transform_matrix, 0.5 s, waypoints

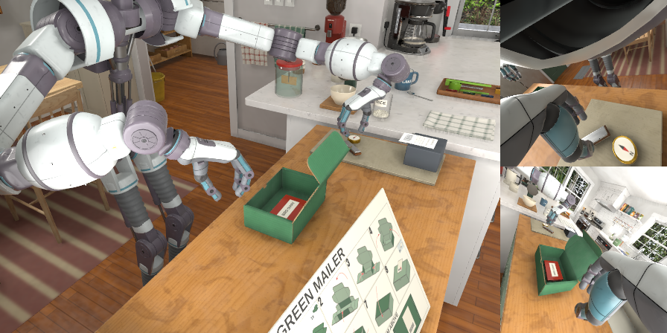R 596 -313 203, 15 12 -98, 69 70 19, 30, tips 21 33 153, 30 83 154, 6 84 154. L 718 358 95, -2 -1 -100, 68 73 -2, 46, tips 21 -25 153, 30 -91 154, 6 -91 154. Base. Camera 1015 -936 725, -42 74 -52, 88 48 -2
right matrix: -0.712 0.685 0.151 0.596 0.701 0.702 0.123 -0.313 -0.021 0.194 -0.981 0.203; gripper: 0.030; thumb: 0.021 0.033 0.153; index: 0.030 0.083 0.154; middle: 0.006 0.084 0.154
left matrix: -0.733 0.680 -0.017 0.718 0.680 0.733 -0.013 0.358 0.004 -0.021 -1.000 0.095; gripper: 0.046; thumb: 0.021 -0.025 0.153; index: 0.030 -0.091 0.154; middle: 0.006 -0.091 0.154
base: 0.000 0.000 0.000

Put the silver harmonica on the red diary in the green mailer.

right matrix: -0.712 0.686 0.149 0.597 0.702 0.701 0.124 -0.313 -0.020 0.193 -0.981 0.203
left matrix: -0.745 0.667 -0.017 0.725 0.667 0.745 -0.013 0.352 0.004 -0.021 -1.000 0.028; index: 0.030 -0.091 0.155
